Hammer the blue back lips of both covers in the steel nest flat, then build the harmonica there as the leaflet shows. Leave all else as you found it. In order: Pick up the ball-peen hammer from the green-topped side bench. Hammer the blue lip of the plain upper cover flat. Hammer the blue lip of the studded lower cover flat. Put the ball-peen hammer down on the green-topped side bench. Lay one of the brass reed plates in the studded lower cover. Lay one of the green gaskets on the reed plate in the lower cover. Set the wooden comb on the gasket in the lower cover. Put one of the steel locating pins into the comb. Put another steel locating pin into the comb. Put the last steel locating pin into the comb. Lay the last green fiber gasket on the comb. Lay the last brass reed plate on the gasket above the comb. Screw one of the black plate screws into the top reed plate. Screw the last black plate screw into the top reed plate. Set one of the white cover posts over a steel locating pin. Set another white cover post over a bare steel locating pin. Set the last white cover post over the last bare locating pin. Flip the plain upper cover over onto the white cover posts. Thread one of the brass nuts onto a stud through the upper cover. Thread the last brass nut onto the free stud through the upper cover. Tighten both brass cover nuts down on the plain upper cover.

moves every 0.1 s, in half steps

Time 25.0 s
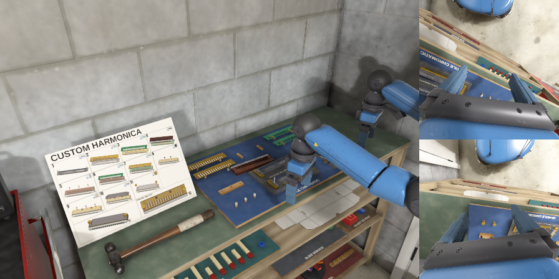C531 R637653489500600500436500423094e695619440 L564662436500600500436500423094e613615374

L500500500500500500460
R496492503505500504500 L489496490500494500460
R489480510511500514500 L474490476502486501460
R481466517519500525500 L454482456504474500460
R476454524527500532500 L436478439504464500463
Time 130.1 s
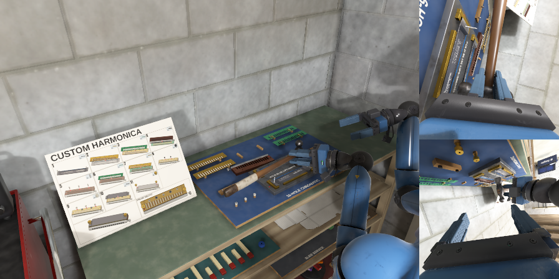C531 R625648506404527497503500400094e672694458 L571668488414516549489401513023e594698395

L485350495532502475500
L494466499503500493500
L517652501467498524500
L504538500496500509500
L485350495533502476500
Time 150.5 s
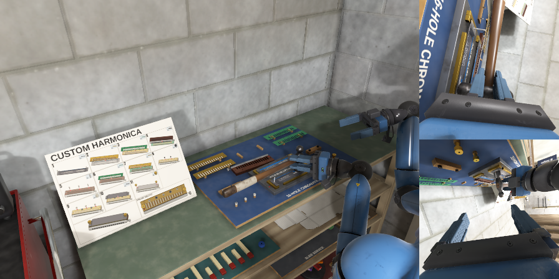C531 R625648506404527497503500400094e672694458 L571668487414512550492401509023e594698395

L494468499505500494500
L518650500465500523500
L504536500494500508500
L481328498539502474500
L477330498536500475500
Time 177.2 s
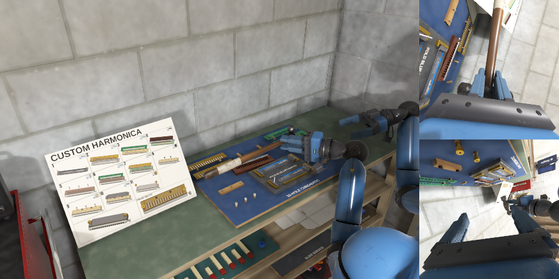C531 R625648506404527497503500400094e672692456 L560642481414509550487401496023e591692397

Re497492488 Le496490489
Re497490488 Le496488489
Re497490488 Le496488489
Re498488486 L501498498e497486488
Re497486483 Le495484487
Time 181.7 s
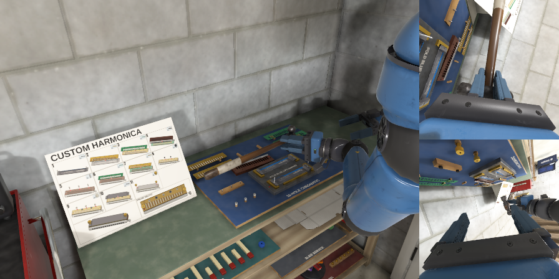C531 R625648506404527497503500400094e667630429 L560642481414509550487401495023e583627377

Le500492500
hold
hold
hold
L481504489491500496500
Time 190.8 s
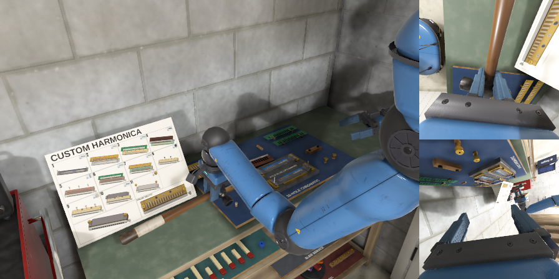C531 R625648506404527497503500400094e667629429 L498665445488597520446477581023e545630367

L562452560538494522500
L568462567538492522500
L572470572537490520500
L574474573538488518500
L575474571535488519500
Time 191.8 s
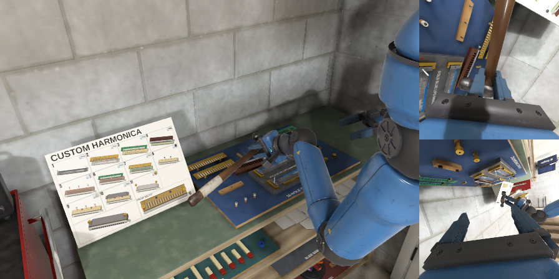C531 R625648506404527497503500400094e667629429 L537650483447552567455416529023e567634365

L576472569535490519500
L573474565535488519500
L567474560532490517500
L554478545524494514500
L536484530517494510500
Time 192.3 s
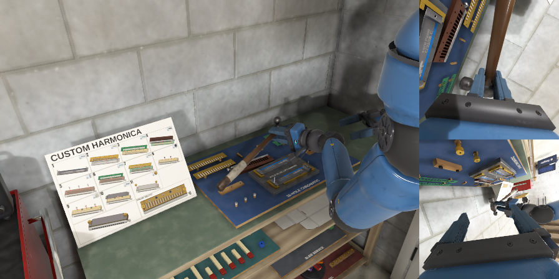C531 R625648506404527497502499400094e667629429 L556644500434520573468405498023e577625380

L518490513509496504500
hold
hold
hold
hold
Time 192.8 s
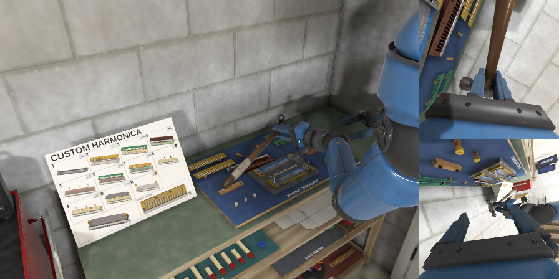C531 R625648506404527497503500400094e667629429 L558643502433517572470405494023e579623382

hold
hold
hold
hold
Re500510500 Le499510497
hold
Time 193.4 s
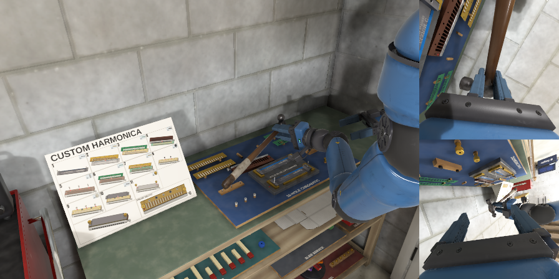C531 R625648506404527497503500400094e667630429 L558643502433517572470405494023e579624382

Re500516500 L500496500e499518497
Re500518500 Le501520498
Re500520500 L501496498501500503500e499522497
Re499518502 Le499520497
R501496498e501522503 L501496498e501524498
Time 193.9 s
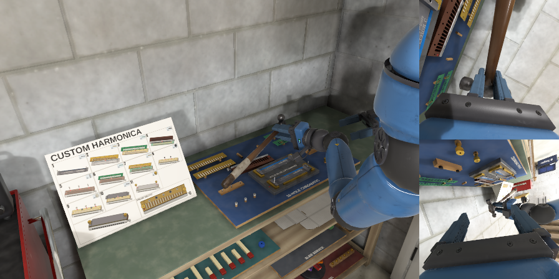C531 R625648506404527497502499400094e667635429 L558643502433516572471405494023e579629382

Re501524503 Le500526500
Re501526503 Le500528500
Re501526503 Le500528500
Re500528504 Le500530500
Re500530504 Le499532502
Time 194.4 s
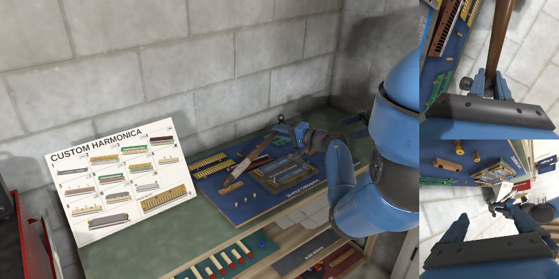C531 R625648506404527497502500400094e667642430 L558643502433516572471405494023e579637382

Re500532504 Le501534503
Re501534507 Le501534503
Re501534507 Le500536504
Re502534510 Le502536505
Re502534510 Le502536505
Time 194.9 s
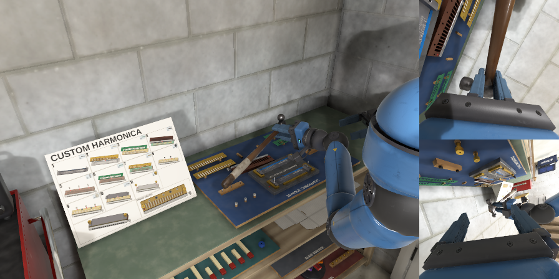C531 R625648506404528497503499400094e667652431 L558643502433516572471405494023e579646383

Re502534510 Le501534507
Re502534510 Le501534507
Re501532512 Le503534508
Re503532512 Le502532510
Re503532512 L501494498e502532510
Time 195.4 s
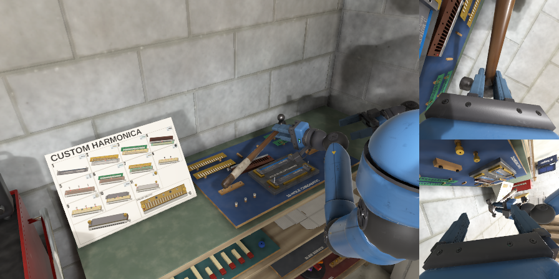C531 R625648506404528498502500400094e668661434 L558642502433516572471405494023e580656385

Re502532514 Le502532510
Re502532514 Le503532512
Re502530514 Le503530512
Re502528514 Le503528512
Re502528514 Le503528512
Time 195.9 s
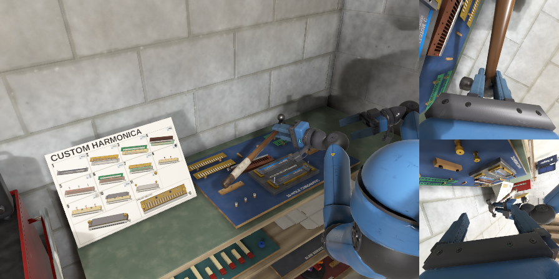C531 R625648506404527497502500400094e669670438 L558642502433516572471405494023e581665388

Re503528517 Le503528512
Re503528517 Le502528514
Re503528517 Le502528514
Re503526517 Le504526515
Re503526517 Le504524515
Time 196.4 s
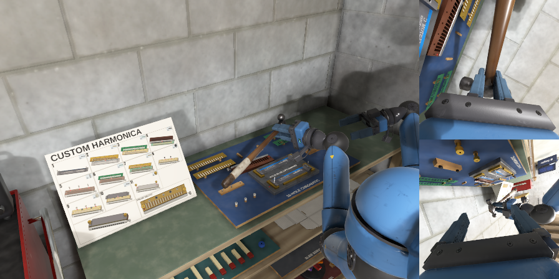C531 R625648506404527497502499400094e670677443 L558642502433516572471405494023e582672392

Re503524517 Le504526515
Re503524517 Le504524515
Re503524517 Le504524515
Re502524519 Le504524515
Re504522520 Le503524517
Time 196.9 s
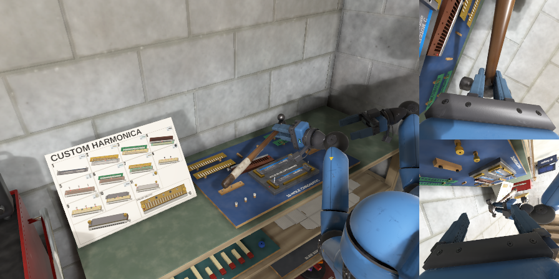C531 R625648506404527497503499400094e671684448 L558642502433516572471405494023e583679396

Re502522519 Le503522517
Re502522519 L501498498e504522515
Re502520519 Le504520515
Re503518517 Le504518515
Re502516514 Le502516514
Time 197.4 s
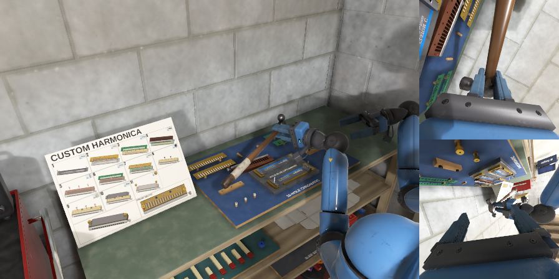C531 R625648506404527497503499400094e672690453 L558643502433516572471405494023e584685401

Re503514512 Le503512512
R499500497e502512510 Le502512510
Re502512510 Le502510510
Re502510510 Le501510507
Re501508507 Le501508507
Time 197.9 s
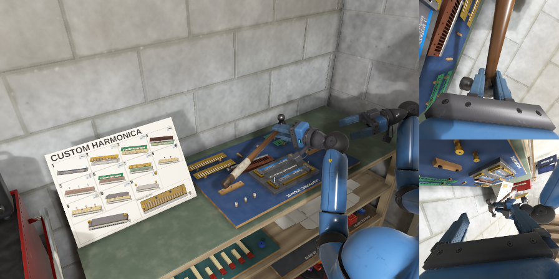C531 R625648506404527497503500400094e672693457 L558643502433516572471405494023e584688403

Re501506507 Le501506507
hold
Re500506504 Le500506504
R501500498 L501498498
L500500500
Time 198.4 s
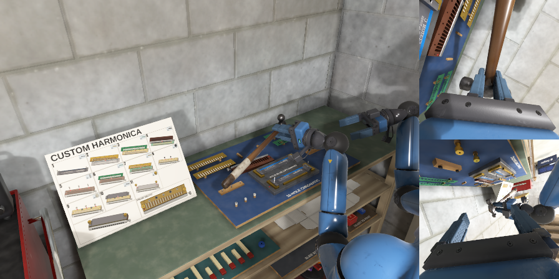C531 R625648506404527497503499400094e672694458 L558643502433516572471405494023e585690405

hold
hold
hold
hold
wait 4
L504496473503498504500
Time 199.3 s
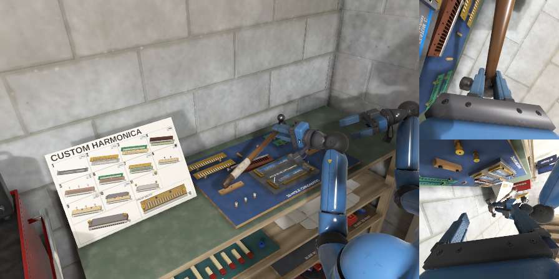C531 R625648506404527497503499400094e672694458 L558643502432516572471405494023e584689405

L508496446503494508500
L510494423503490512500
R501498498 L510494412504488515500
L509496425505490513500
L508520451498494510500
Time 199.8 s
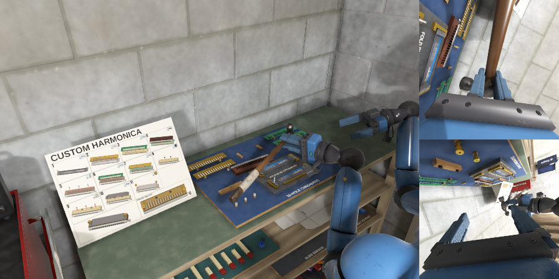C531 R625648506404527497503500400094e672694458 L561642482426506567482402489023e588700396

L517638484469496514500
L524718505448498517500
L504542500488500506500
L483344490536502488500
L496468498506500496500
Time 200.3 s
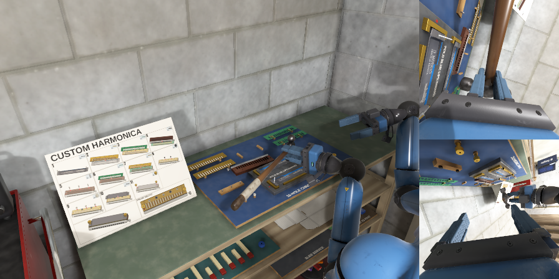C531 R625648506404527497503500400094e672694458 L562650481425508566485401495023e588705390

L517658506461498513500
L504538502493500506500
L483344490539502487500
L495464497506500496500
L518658509461498513500
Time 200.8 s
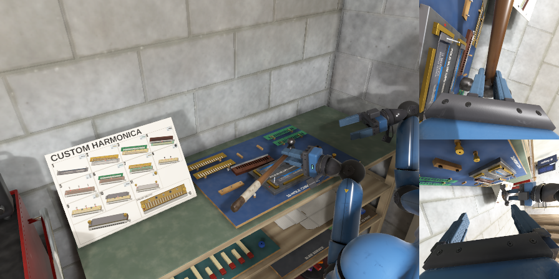C531 R625648506404527497503500400094e672694458 L562656481425512565485401501023e588706390

L505536503493500506500
L483344490536502488500
L495466497505500498500
L517656506461498513500
L504536500493500506500
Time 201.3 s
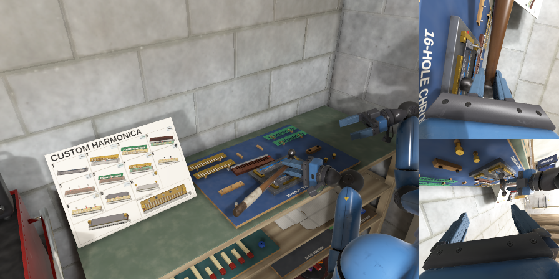C531 R625648506404527497503500400094e672694458 L564668482424514564490401510024e587709386

L483344490539502487500
L496468498506500496500
L519658507461498513500
L504536502493500506500
L479318488542502487500
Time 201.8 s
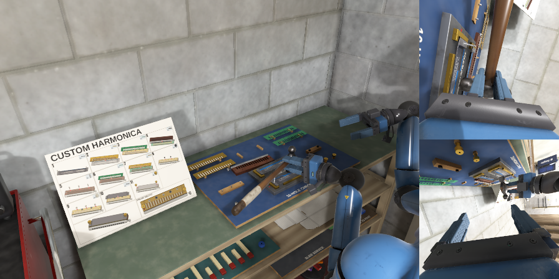C531 R625648506404527497503500400094e672694458 L564664482425512564489401506023e587709386

L479324488540500486500
L494434490
L501492498504500502500
hold
hold
hold
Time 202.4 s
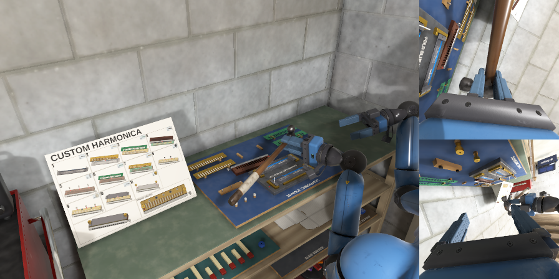C531 R625648506404527497503500400094e672694458 L561642480425505566482402488023e589701394

hold
L498498499
L497520501495498502500
L512638508466498511500
L525718512448500517500
L505540503491500505500
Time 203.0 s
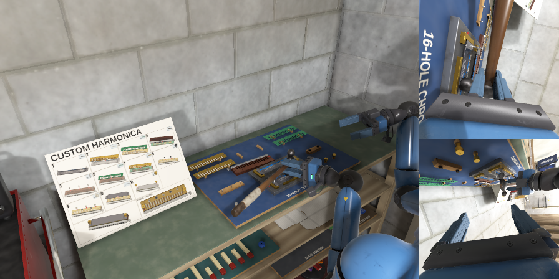C531 R625648506404527497503500400094e672694458 L563668482424513564490401508023e587710386

L482344491535500488500
L495468497504500497500
L520658505461500513500
L504536500494500504500
L482344491537500487500
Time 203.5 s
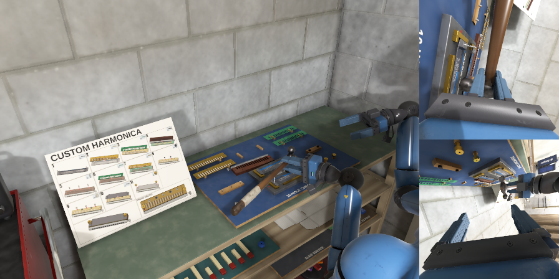C531 R625648506404527497503500400094e672694458 L562659481424511564487401502023e587709387

L495466497505500498500
L518656504463500513500
L504538500493500506500
L480320491543500485500
L477322492540500486500
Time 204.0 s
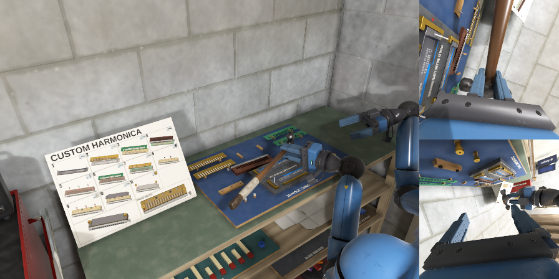C531 R625648506404527497503500400094e672694458 L561651481425509565484401495023e588704392

L493432492515500496500
hold
hold
L500498500502500501500
hold
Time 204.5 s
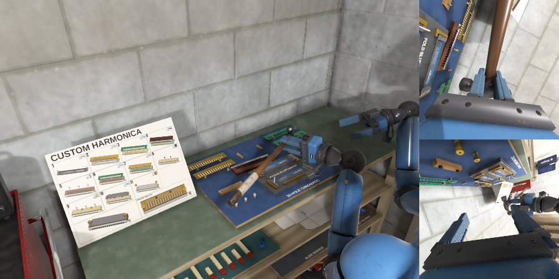C531 R625648506404527497503500400094e672694458 L560642481425506566482402488023e588701394

hold
L477492492
L461512488496500505500
L486632498467500513500
L518716504448498517500
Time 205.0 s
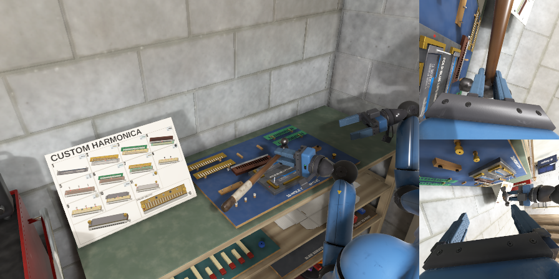C531 R625648506404527497503500400094e672694458 L556662480424512564488401505023e584707389

L506540501491498505500
L483344494537500487500
L496468498504500495500
L521658503461500513500
L504536500493500506500
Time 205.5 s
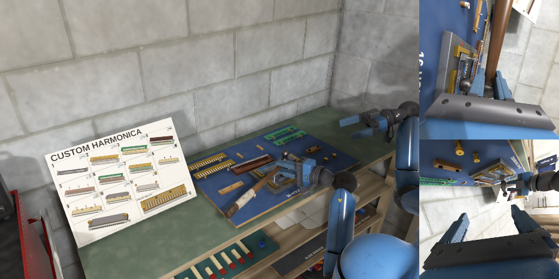C531 R625648506404527497503500400094e672694458 L558667480423513563490401509023e584711385

L481344493535502486500
L494466499504500497500
L521656503462500515500
L506538501495500506500
L481344493537500487500
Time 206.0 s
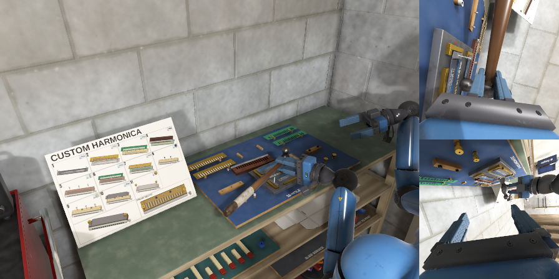C531 R625648506404527497503500400094e672694458 L556657480424510564487401501023e584710386

L494466499504500495500
L522658504461500513500
L504536500493500506500
L479344492537500487500
L494466499506500496500
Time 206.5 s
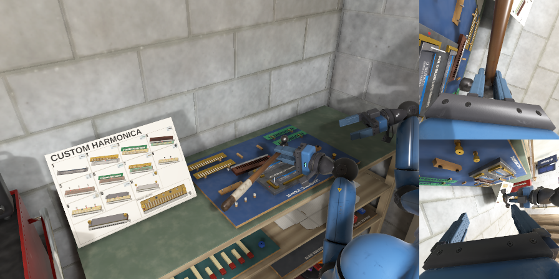C531 R625648506404527497503500400094e672694458 L555649479424509565484401495023e585706391

L523656502463500513500
L507538499493500506500
L479344492537500487500
L494466499505500498500
L522656504462500515500
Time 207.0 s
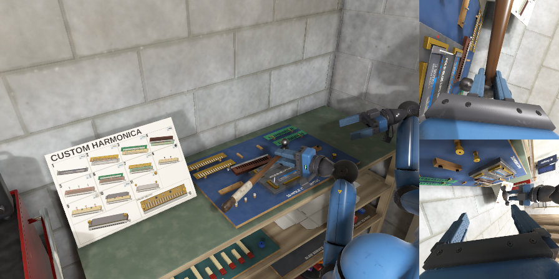C531 R625648506404527497503500400094e672694458 L556655480424512564485401501023e585707390

L504536500493500506500
L479344492537502487500
L494466499506500496500
L522656504461500513500
L506536501493500506500
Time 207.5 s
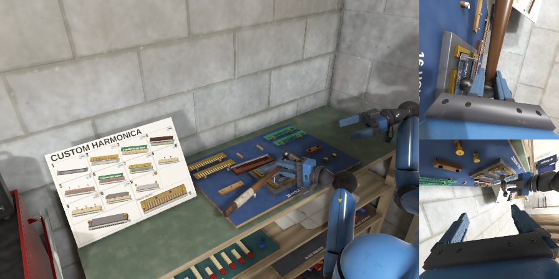C531 R625648506404527497503500400094e672694458 L558667480424514563490401510024e584711385

L479344492537500487500
L494466499506500496500
L522658504462500515500
L504538500493500506500
L477320492543500485500
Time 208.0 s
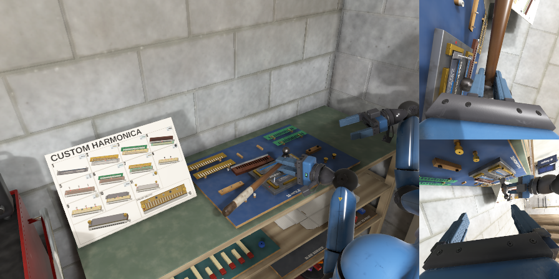C531 R625648506404527497503500400094e672694458 L557664480424512564489401506023e584710386

L475322493540500486500
L492432494
L499490497504500502500
hold
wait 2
L502498496498498499500
